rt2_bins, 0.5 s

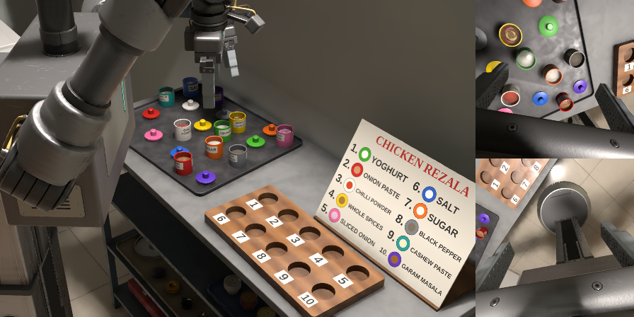R 316 25 498, 0 0 -100, 0 -100 0, 110. L 319 615 244, 18 -21 -96, 20 -95 25, 110. Base. Camera 418 -1132 1110, -4 83 -56, 100 4 0

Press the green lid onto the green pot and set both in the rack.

0 128 128 128 128 128 128 0 151 109 80 136 137 85 0 128 128 128
